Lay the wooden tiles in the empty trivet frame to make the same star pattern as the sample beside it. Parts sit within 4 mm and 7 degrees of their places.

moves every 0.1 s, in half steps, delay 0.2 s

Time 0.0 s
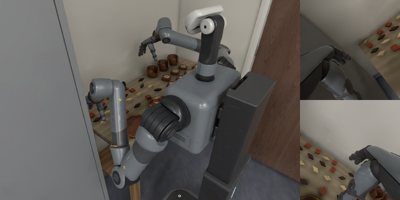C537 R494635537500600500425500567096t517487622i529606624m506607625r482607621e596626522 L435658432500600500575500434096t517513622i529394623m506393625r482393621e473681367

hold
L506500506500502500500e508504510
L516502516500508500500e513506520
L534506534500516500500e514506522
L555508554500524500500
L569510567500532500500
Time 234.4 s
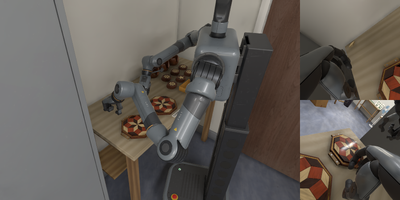C537 R492695521500600500459500409013t517526608i526567609m506544575r487540567e579628587 L450679467500600500578500437013t517474608i526433609m506456574r487460567e509650377

B505499428
B505500435
B504500444
B504500453
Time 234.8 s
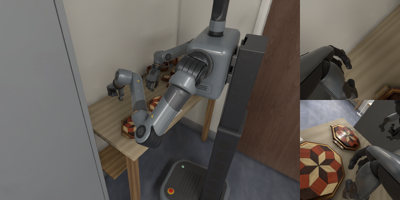C537 R506695540500600500440500420013t517526608i526567609m506544575r487540567e604628585 L453679498500600500562500422013t517474608i526433609m506456574r487460567e490650396

R499500498 L499500498 B503500464
L499500498 B502500477
R498500496 L498500496 B501500490
R498498496500498500500
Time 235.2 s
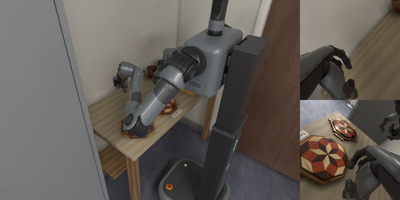C537 R515695550500600500430500429013t517526608i526567609m506544575r487540567e617628582 L458679515500600500551500414013t517474608i526433609m506456574r487460567e482650407

L500500496
hold
hold
hold
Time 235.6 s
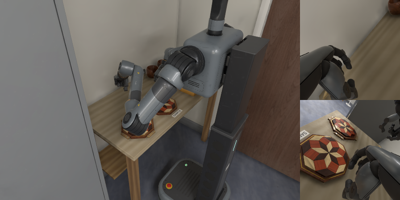C537 R516694550500600500430500429013t517526608i526567609m506544575r487540567e617628582 L458679515500600500550500414013t517474608i526433609m506456574r487460567e482650407

L489506497500494500500t500501500i500499500
L474512494500486500500
L456520490500476500500
L443526488500468500500
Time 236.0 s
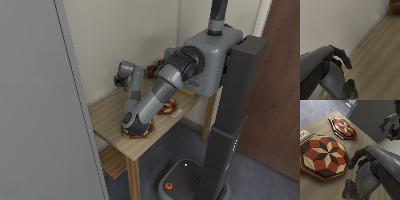C537 R516694550500600500430500429013t517526608i526567609m506544575r487540567e617628582 L457680515500600500552500415013t517474608i526433609m506456574r487460567e482650407

L438530486500464500500
L435530486501462502500
L435530486501462502500
L437530485501464502500
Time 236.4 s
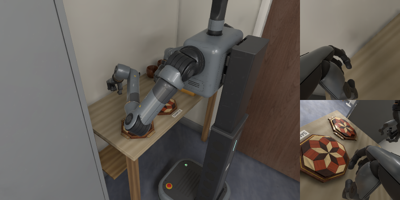C537 R516694550500600500430500429013t517526608i526567609m506544575r487540567e617628582 L444686512501600500572500431014t517475608i526432609m506456574r487460567e484654410

L435530486498464501500
L436530487498464501500
L436530487501462502500
L437532485501462502500
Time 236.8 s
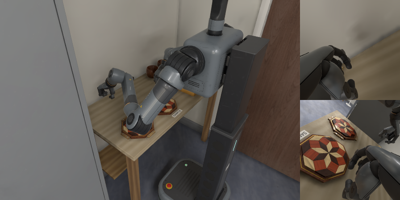C537 R516694550500600500430500429013t517526608i526567609m506544575r487540567e617628582 L429692509500600500588500453014t517475608i526432609m506456574r487460567e485656416

L437530485501464502500
L435528486498464501500
L436528487498464501500
L436528487501464502500
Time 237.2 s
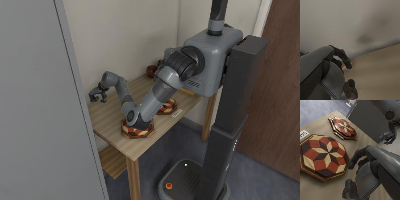C537 R516694550500600500430500429013t517526608i526567609m506544575r487540567e617628582 L415699506500600500598500479014t517475608i526432609m506456574r487460567e484657424

L435526486501464502500
L438522486500464500500
L451516490498472501500
L467510493499482503500
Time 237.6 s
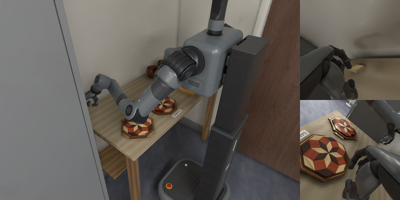C537 R516694550500600500430500429013t517526608i526567609m506544575r487540567e617628582 L401705503500600500600500507014t517475608i526432609m506456574r487460567e480655435

L485504497501490502500
hold
L499498498
hold
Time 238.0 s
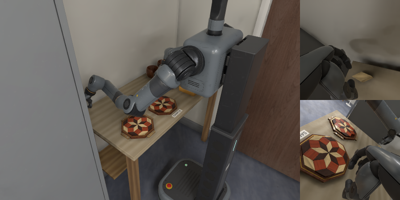C537 R516695550500600500430500429013t517526608i526567609m506544575r487540567e617628582 L394707502499600500598501519014t517475608i526432609m506456574r487460567e479653439

L500500500
L500506504
L498514508
L496526509
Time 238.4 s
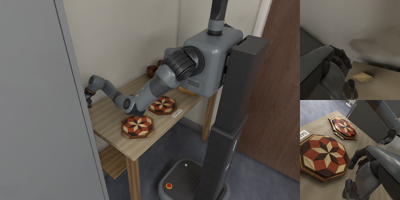C537 R516694550500600500430500429013t517526608i526567609m506544575r487540567e617628582 L394707502499600500598501519014t517475608i526432609m506456574r487460567e479653439

L499536510500498500500
L499534507
L499522503
L500510500
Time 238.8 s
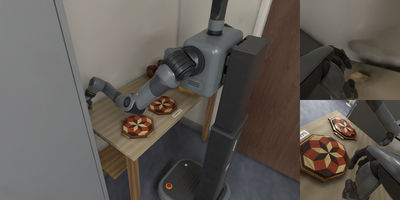C537 R516694550500600500430500429013t517526608i526567609m506544575r487540567e617628582 L394713504499600500598501520014t517475608i526432609m506456574r487460567e479653443

hold
hold
Lt500497500i500503500
Lt500495500i499505500
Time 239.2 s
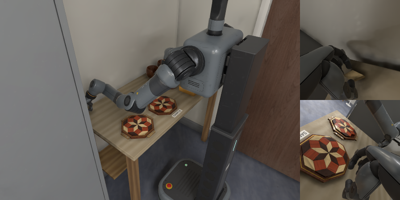C537 R516694550500600500430500429013t517526608i526567609m506544575r487540567e617628582 L394715505499600500598501520014t517475608i526432609m506456574r487460567e479653444

Li500505500
Li500505500
Li499505500
Lt500501499i500502498
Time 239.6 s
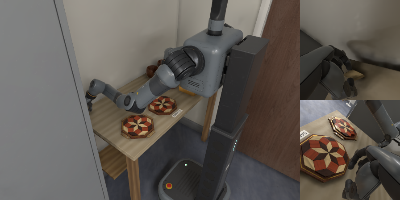C537 R516694550500600500430500429013t517526608i526567609m506544575r487540567e617628582 L394715505499600500598501520008t517471608i525437610m506456574r487460567e479653444

Lt501498498i500504497m500500498r500499498
L500502500t501494497i499506496m500500497r500500497
Lm500500497r500500497
Lt501492497i499508497m500500497r500500497
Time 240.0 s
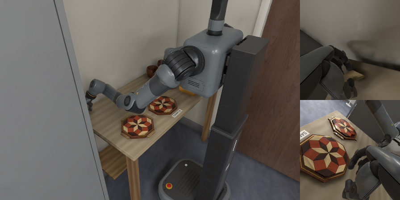C537 R516694550500600500430500429013t517526608i526567609m506544575r487540567e617628582 L393715504499600500598501520008t517472608i525438609m506456573r487459566e479653444

Lm500500497r500500497
Lm500500497r500500497
Lm500500497r500500497
L502498499e494496494
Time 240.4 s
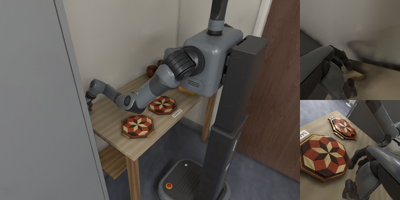C537 R516694550500600500430500429013t517526608i526567609m506544575r487540567e617628582 L393715504499600500598501520008t517472608i525438609m506456569r487460561e479653444

L500488500m500500497r500499497
L502472499500502500500
L522454495500510500500m500500497
L549446489500520500500m500499498r500499499
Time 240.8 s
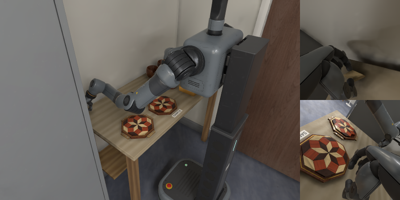C537 R516695550500600500430500429013t517526608i526567609m506544575r487540567e617628582 L394713505499600500598501519008t517472608i525439609m506456566r487459558e478652442

L574460482500526500500
L595480477500528500500
L604494477500528500500e544522414
L605500479500530500500e543514417
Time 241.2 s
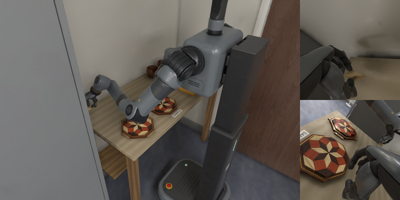C537 R516695550500600500430500429013t517526608i526567609m506544575r487540567e617628582 L406705502499600500600501505008t517472608i525439609m506455564r487458557e482656431

L607502478499530498500e545508420
L607502478499530498500e545502425
L607502478499530498500e544496427
L606504476499530498500e545492432
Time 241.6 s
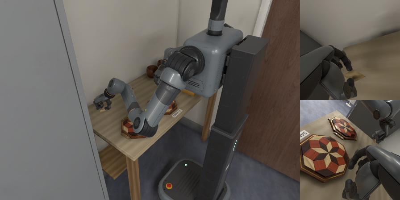C537 R516694550500600500430500429013t517526608i526567609m506544575r487540567e617628582 L432704496499600500598501480008t517472608i525439609m506455564r487458557e494660409

L607506478499530498500e543486433
L604508477500528500500e540482437
L599514480499526498500e537480443
L588518481499524498500
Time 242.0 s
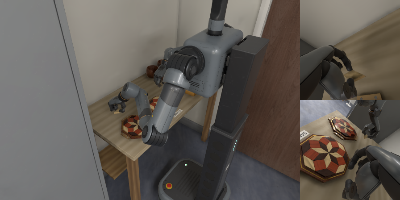C537 R516694550500600500430500429013t517526608i526567609m506544575r487540567e617628582 L452705492499600500592501462008t517472608i525439609m506455564r487458557e502658398

L564516488501518497500
L539514492501512497500
L518508495500506500500
L504502498500502500500
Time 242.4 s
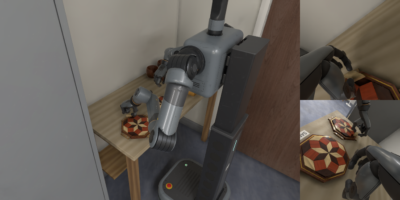C537 R516694550500600500430500429013t517526608i526567609m506544575r487540567e617628582 L468708488500600501586501448008t517472608i525439609m506455564r487458557e509654388

hold
hold
L501504502500498500500
L500508504
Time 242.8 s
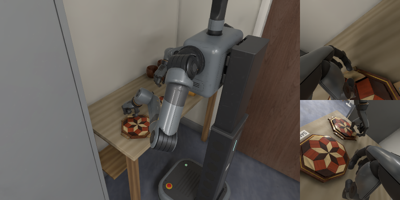C537 R516694550500600500430500429013t517526608i526567609m506544575r487540567e617628582 L470708488500600501585501447008t517472608i525439609m506455564r487458557e510654386

L500510504
L501512502
L501510497
L502508495
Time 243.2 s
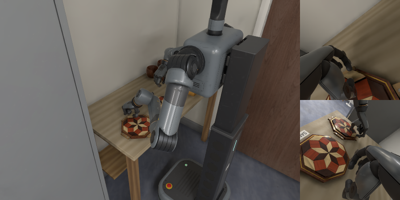C537 R516694550500600500430500429013t517526608i526567609m506544575r487540567e617628582 L470710489500600501585501447008t517472608i525439609m506455564r487458557e510655387

L502508495
L501510497
hold
hold
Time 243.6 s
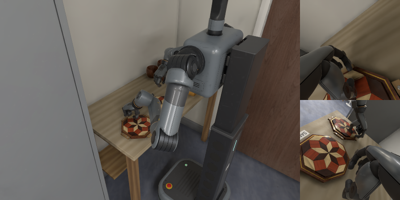C537 R516694550500600500430500429013t517526608i526567609m506544575r487540567e617628582 L470712488500600501585501447008t517472608i525439609m506455564r487458557e511654387

hold
Lt501496498i500504498
Lt500501500i500501500
Li500499500
Lt500502500i500498500
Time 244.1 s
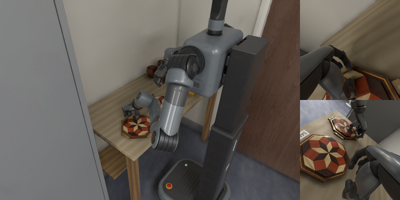C537 R516694550500600500430500429013t517526608i526567609m506544575r487540567e617628582 L470712488500600501585501447009t517472608i525438609m506455564r487458557e511654387

Lt500503500i500496500m500500501
Lt500502500i500495500m500501505r500501505
Lt501500500m500502507
Lt500499500m500501507r500501505
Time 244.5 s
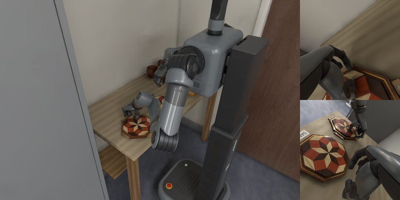C537 R516694550500600500430500429013t517526608i526567609m506544575r487540567e617628582 L470712488500600501585501447013t517475608i526435609m506455565r487458558e511654387

Lt500499500m500500506r500501505
Lr500501505
Li500501500
Lm500500501
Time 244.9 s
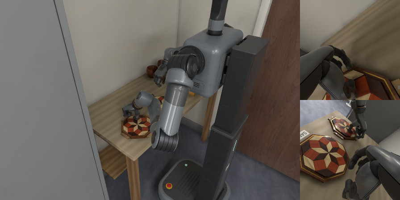C537 R516694550500600500430500429013t517526608i526567609m506544575r487540567e617628582 L470712488500600501585501447013t517474608i526433609m506457574r487460565e511654387

hold
L500494500
L500482500
L496462502500504500500t500505500i500494499
L489438506500510500500t500510501i501489500
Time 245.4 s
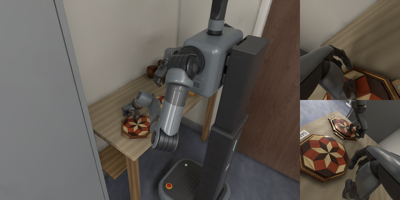C537 R516694550500600500430500429013t517526608i526567609m506544575r487540567e617628582 L470711488500600501585501447012t517474608i526434609m506457574r487460567e511654387

L475422509500516500500i501490500e450474493
L461414512498522501500t500506500e435464495
L451414515498524501500e432462501
L452424517499522498500e437464505
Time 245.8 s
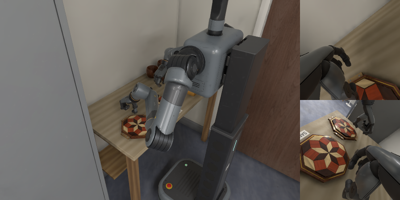C537 R516694550500600500430500429013t517526608i526567609m506544575r487540567e617628582 L465695489499600500578501438027t517483609i527423609m506457574r487460567e501649385

L460440515499518498500
L474458510500512500500
L486478503500506500500
L494492501
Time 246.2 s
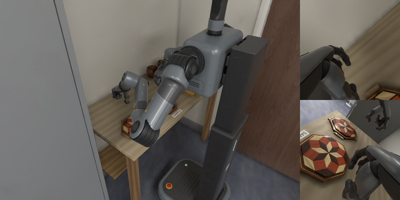C537 R516695550500600500430500429013t517526608i526567609m506544575r487540567e617628582 L457683492500600499570500428028t517484608i527423609m506457574r487460567e492643386

L498498501
L500500500
hold
hold
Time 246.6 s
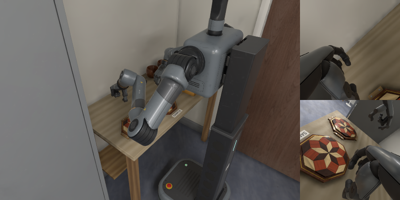C537 R516694550500600500430500429013t517526608i526567609m506544575r487540567e617628582 L456681492500600499568500427028t517484608i527423609m506457574r487460567e490642386

hold
hold
hold
hold
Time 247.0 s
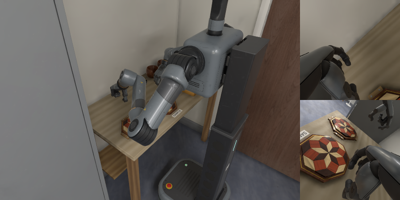C537 R516694550500600500430500429013t517526608i526567609m506544575r487540567e617628582 L456681492500600499568500427028t517484608i527423609m506457574r487460567e490642386

hold
hold
hold
hold
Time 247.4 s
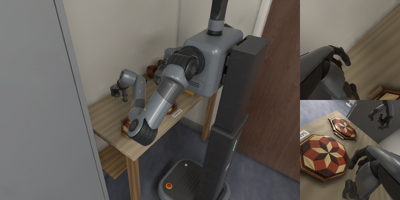C537 R516694550500600500430500429013t517526608i526567609m506544575r487540567e617628582 L456681492500600499568500427028t517484608i527423609m506457574r487460567e490642386

done
